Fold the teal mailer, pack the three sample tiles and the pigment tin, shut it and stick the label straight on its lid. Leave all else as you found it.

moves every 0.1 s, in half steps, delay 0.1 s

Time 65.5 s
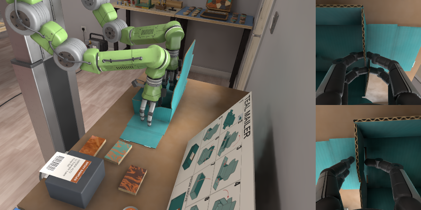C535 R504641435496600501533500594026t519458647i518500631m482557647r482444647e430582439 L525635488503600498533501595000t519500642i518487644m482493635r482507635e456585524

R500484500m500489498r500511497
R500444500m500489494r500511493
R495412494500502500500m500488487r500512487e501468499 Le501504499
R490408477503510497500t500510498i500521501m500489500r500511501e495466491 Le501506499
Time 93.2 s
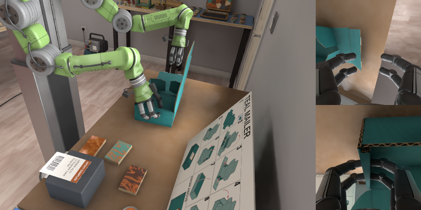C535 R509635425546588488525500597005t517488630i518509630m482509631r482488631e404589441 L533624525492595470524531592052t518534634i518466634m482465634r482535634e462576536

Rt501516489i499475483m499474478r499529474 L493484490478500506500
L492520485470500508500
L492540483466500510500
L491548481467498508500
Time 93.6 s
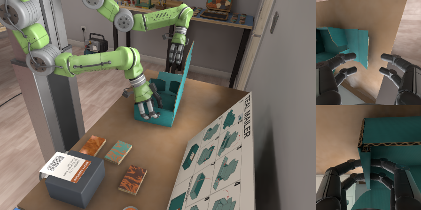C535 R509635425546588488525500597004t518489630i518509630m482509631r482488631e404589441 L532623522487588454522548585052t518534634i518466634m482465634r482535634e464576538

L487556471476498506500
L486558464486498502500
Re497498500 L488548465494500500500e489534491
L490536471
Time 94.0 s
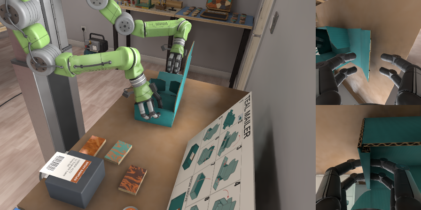C535 R509635425546588488525500597004t518489630i518509630m482509631r482488631e404589441 L530635515484579441519561577052t518534634i518466634m482465634r482535634e464580539

Ri499475483m499474478r499529473 L492520483
L496506493
hold
Ri499475483m499474478r499529473
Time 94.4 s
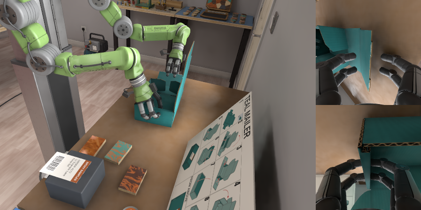C535 R509635425546588488525500597004t518489630i518509630m482509631r482488631e404589441 L529639512484579441519561577052t518534634i518466634m482465634r482535634e463584538

Ri499475484m499474478r499529473 L497500500
Ri499475483m499474478r499529472
Ri499475483m499474478r499529472 Lt500497497i500503497m500503497r500496497
Ri499475483m499474478r499529472 Lt500495497i500505497m500505497r500495497
Ri499476484m499474478r499529472 Lt500496497m500505497r500495497
Ri499476484m499474478r499529472 Li500504499m500504499r500496499
Ri499476484m499474478r499529472 Li500505499m500505499r500495499
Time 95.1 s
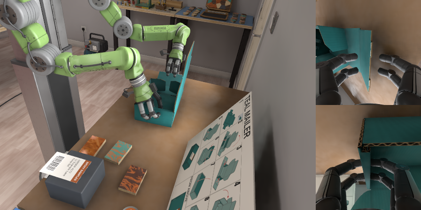C535 R509635425546588488525500597004t518489630i518509630m482509631r482488631e404589441 L529639512484579441519561577044t518530631i518470631m482470631r482530631e463585538

Ri499476484m499474478r499529472 Lt500499500i500505500m500505500r500495500
Ri499476484m499474478r499529472 Lt500497500i500505500m500505500r500495500
Ri499476484m499474478r499529472 Lt500494500i500505500m500505500r500495500
Ri499476484m499474478r499529472 Li500505500m500505500r500495500
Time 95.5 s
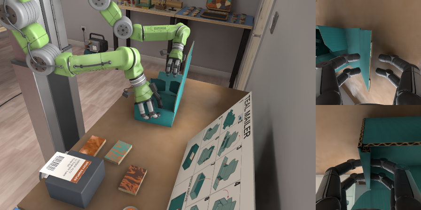C535 R509635425546588488525500597004t518489630i518509630m482509631r482488631e404589441 L529639512484579441519561577036t518528631i518475631m482475631r482525631e463585538

Rt500516490i499476485m499474478r499529472 Li500505500m500505500r500495500
Ri499476485m499474478r499529472 Lt500497500i500505500m500505500r500495500
Ri499476485m499474478r499529472 Lt500497500i500505500m500505500r500495500
Ri499476484m499474477r499529471 Lt500496500i500505500m500505500r500495500
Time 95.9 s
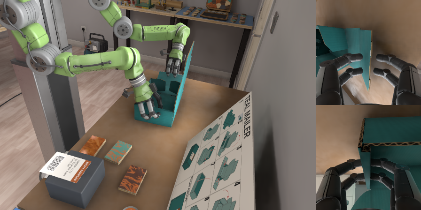C535 R509635425546588488525500597004t518489630i518509630m482509631r482488631e404589441 L529639512484579441519561577026t518523631i518481631m482481631r482519631e463585538

Ri499476484m499474477r499529471 Lt500496500i500505500m500505500r500495500
Ri499476484m499474477r499529471 Lt500496500i500505500m500505500r500495500
Ri499476485m499474478r499529471 Lt500496500i500505500m500505500r500495500
Ri499476485m499474478r499529471 Lt500495500i500505500m500505500r500495500
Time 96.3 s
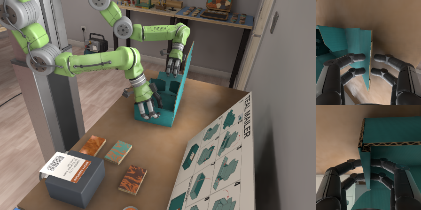C535 R509635425546588488525500597004t518489630i518509630m482509631r482488631e404589441 L529639512484579441519561577015t518518631i518487631m482487631r482513631e463585538

Ri499476485m499474478r499529471 Lt500495500i500505500m500505500r500495500
Ri499476485m499474478r499529471 Lt500495500i500505500m500505500r500495500
Ri499476485m499474478r499529471 Lt500495500i500505500m500501500r500498500
Ri499476485m499474478r499529471 Lt500495499i500500499r500500499
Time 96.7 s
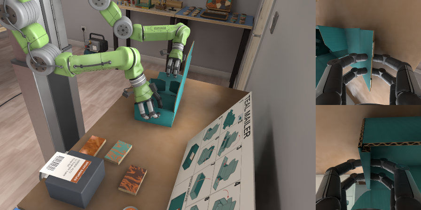C535 R509635425546588488525500597004t518489630i518509630m482509631r482488631e404589441 L529639512484579441519561577005t518512631i518491631m482491631r482510632e463585538

Ri499476485m499474478r499529471 Lt500498500
Ri499476485m499474478r499529471 Lt500494495i500513492m500513493r500487492
Ri499476485m499474477r499529470 Lt500488490i500523484m500523484r500477484
Ri499476485m499474477r499529470 Lt500483486i500528478m500528477r500472478
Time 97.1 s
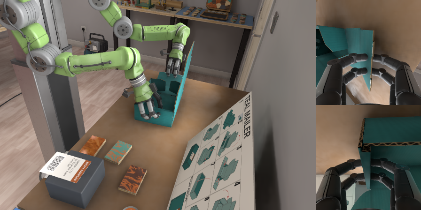C535 R509635425546588488525500597004t518489630i518509630m482509631r482488631e404589440 L529639512484579441519561577002t518510630i518492630m482491631r482509631e463585538

Ri499476485m499474477r499529470
Ri499476485m499474477r499529470 Lt501484488m500527478r500473479
Ri499476485m499474477r499529470
Ri499476485m499474477r499529470 Lr500474480
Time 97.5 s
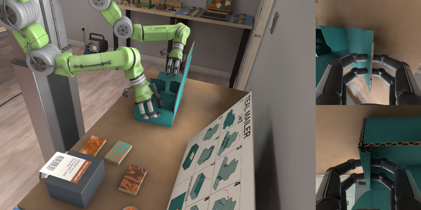C535 R509635425546588488525500597004t518489630i518509630m482509631r482489631e404589440 L529638511484578440519562576000t519508630i518492630m482492630r482508630e463584538

Ri499476485m499474477r499529470 L499498501506500497500t499485488
Ri499476485m499474477r499529469 L497474494517500495500
Ri499476485m499474477r499529469 L494450484529500493500
Rt500515490i498476485m499473477r499529470 L491440475534500490500
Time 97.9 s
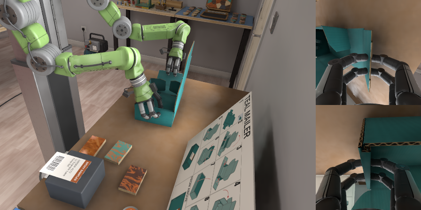C535 R510635425546588488525500597004t518489630i518509630m482509631r482489631e404589440 L529635510485583445520556580000t518507629i518492630m482492631r482507630e462585537

Ri498476485m499473477r499529470 L490440468534500490500
Ri498476485m499473477r499529469 L491444460533502492500t501487490m500527477r500475481
Ri498476485m499473477r499529470 L488450454533502492500
Ri498476486m499474478r499530470 L486456448533502492500
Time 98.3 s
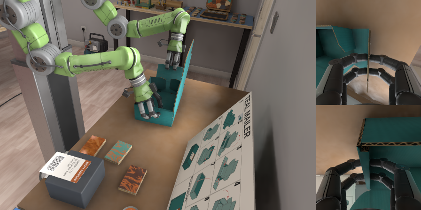C535 R509635425546588488526499597004t518489630i518509630m482509630r482488631e404589441 L527624504491594467523534591000t518507629i518493631m482493631r482507629e458583532

Ri498476486m499474478r499530470 L483460443530502492500
Ri498476486m499474478r499530470 L482466435529502493500
Ri498476486m499474478r499530469e497502500 L481474431529502493500e506470465
Ri498476486m499475478r499531469e497504500 L479480430529500493500i500528475m500528474r500475482e506462462
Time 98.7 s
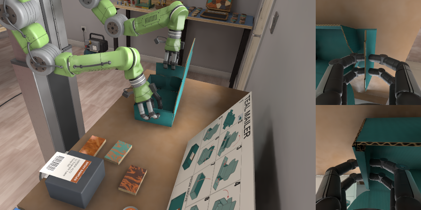C535 R509635424546588488527499596005t518488631i518509630m482508630r482487631e404589440 L524617493498600491525509596000t518507628i518492632m482492632r482508629e458579526

Ri498476486m499476479r499531469e497504500 L478486428527500494500e508466458
Ri498477487m499476480r499532469 L480494427527502494500t500487492i500529472m500529471r500475484
Ri498477487m499477480r499533468 L481498431524502494500
Rt500519486i500475481r500533477 L481500450t500484492i500527473m500527474r500475486
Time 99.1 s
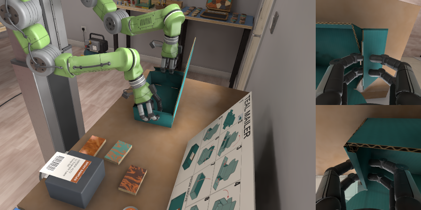C535 R509635422546588488527499596006t518486632i518507629m482504629r482482632e404589440 L522615482504599516524484596001t518510626i518493633m482493633r482508625e459573517

L482504465
Rt500522484m500482483r500536475 L486506472
L487506474497502503500
hold
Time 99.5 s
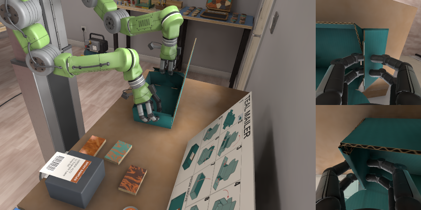C535 R509635422547588488527499596005t519483632i518504628m482500627r482480633e404589441 L521614479505598519524480595001t518511626i518494633m482494633r482509625e460571514

R503500521i500480483m500484486
Lt500485494i500523479m500522480r500477490
L490502477t500494498i500511492m500511492r500489497
Lt500501500i500500501m500501500r500498500
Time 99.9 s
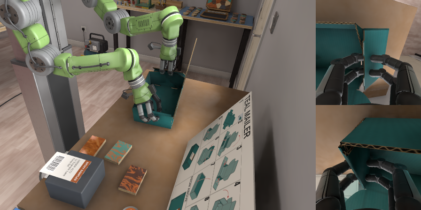C535 R509635422547587487527499596005t519483632i518504628m482500626r482480633e404589441 L521614479505598519525480595001t518511626i518494633m482494633r482509625e460571514

Lt500501500i500499500m500499500r500499501
L491498481t500500499i500497499m500497499r500498500
Re500502500 L497472494t500502500i500496498m500495498r500501500e502472496
Rt499519486i500477480m500476481r500530477 L498444504t500510503i500486498m500486499r500510503
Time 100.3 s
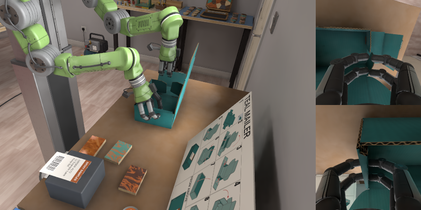C535 R510635424547587488526499597004t519486631i518506629m482506628r482485632e404589440 L520614476504598518525481595003t518513626i518493633m482494633r482509625e460571513

L505456538487500504500t500515505i500481498m500480499r500517504
L516490580474498507500t500519508i500478499m500478499r500521508
Rt501520487m500477482r500530478 L523514606466498510500t500517510i500482502m500482502r500519509
L524518610466500510500t500509505r500511505
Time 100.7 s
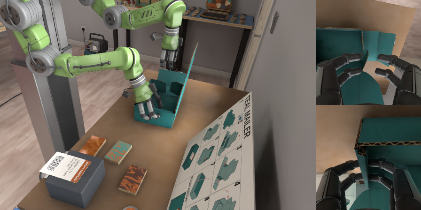C535 R510635424547587488526500597004t517485631i518505629m482506627r482485632e404590441 L522608486501600505525495597040t518530633i518474631m482474631r482527632e459568519

L522518604466500510500t500502500r500504500
L519518596467500508500t500498497
L522526593474500507500r500500499
L526536595483500505500
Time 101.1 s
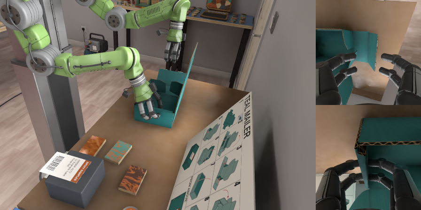C535 R509635425547587488525500597004t518486631i518506629m482506628r482485632e404590441 L527612507494598479525521595053t518535635i518466634m482466634r482534634e457572530

Ri500477479m500477481r500530479 L525556588490500504500
L523576573493500501500
L515560546
L505524517500498500500
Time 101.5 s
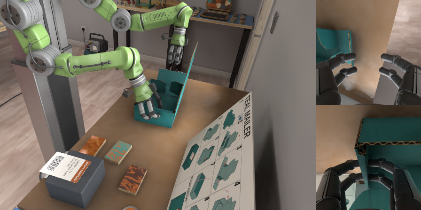C535 R510635425547587488525500597004t518486631i518506629m482506628r482485632e404590441 L532625524491595471524531592052t518534634i518466634m482466634r482534634e461575536

hold
Ri499476478m499476480r499530479 L497498497501500499500
L497496497
L504478483497500500500
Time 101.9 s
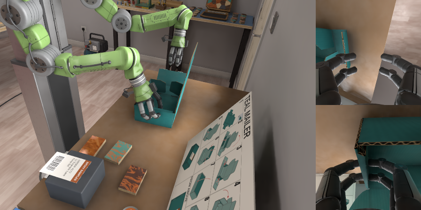C535 R510635425547587488525500597004t518486631i518506629m482506628r482485632e404590441 L533626525492595471524530592052t518534634i518466634m482466634r482534634e462576536

L512454465496500501500
L510456445496502501500
L504476429
Rt501519487i499476478m499476480r499529480 L497502425
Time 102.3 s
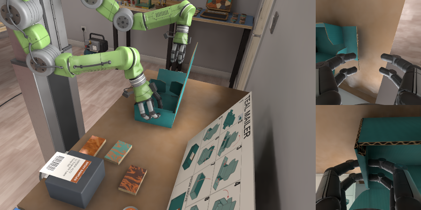C535 R510635425547587487525500597004t518486631i518506629m482506628r482485632e404590441 L535619516491594468524533591052t518534634i518466634m482466634r482534634e464574535

L494520425
L490540436
Ri499476477m499476478r499529480 L488554448
L489560458
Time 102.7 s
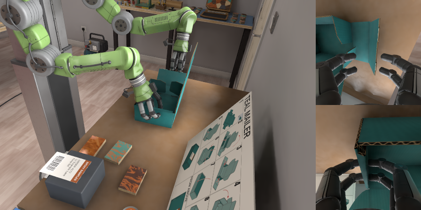C535 R510635425547587487525500597004t519486631i518506629m482506628r482485632e404590441 L534625502490595469525533591052t518534634i518466634m482466634r482534634e464577531

L489558464
L489540464
Rt500519488i499476477m499476478r499529481 L486520458
L487504455
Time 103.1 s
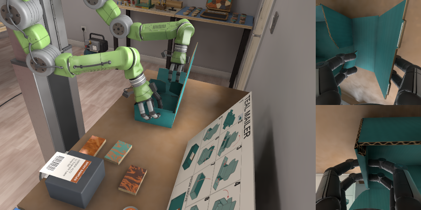C535 R510635425547587487525500597004t519486631i518506629m482506628r482485632e404590441 L532635493490594469525533591053t518534634i518466634m482466634r482534634e462581529

L486498458
Ri499476477m499475477r499529481 L486478467
L487456477501500499500
L480444475504500499500t500497499
